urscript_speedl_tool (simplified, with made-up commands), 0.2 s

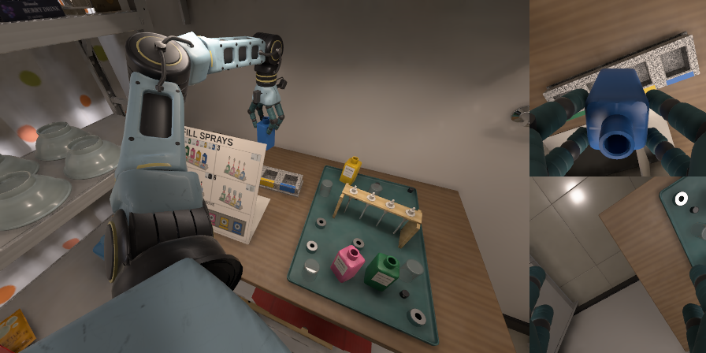R 504 253 40, 0 100 0, -58 0 82, 112, tips 19 -66 131, 19 66 131, -19 66 131, -19 -66 131. L 4 337 611, 0 100 0, 73 0 -68, 43, tips 19 29 131, 19 -30 131, -19 -30 131, -19 29 131. Base. Head 55 43. Camera 561, 0 68 73, 100 0 0

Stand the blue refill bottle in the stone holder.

right: speedl(in_tool([0.000, 0.000, 0.000, 0.00, 0.00, 0.00]), a=5)
right: rq_move(0)
right: set_thumb([0.000, 0.000, 0.000])
right: set_index([0.000, 0.000, 0.000])
right: set_middle([0.000, 0.000, 0.000])
right: set_ring([0.000, 0.000, 0.000])
left: speedl(in_tool([0.004, 0.089, 0.059, 0.00, -0.02, -1.49]), a=5)
left: rq_move(192)
left: set_thumb([0.000, 0.000, 0.000])
left: set_index([0.000, 0.000, 0.000])
left: set_middle([0.000, 0.000, 0.000])
left: set_ring([0.000, 0.000, 0.000])
set_base([0.000, 0.000, 0.00])
set_head([0.00, 0.00])
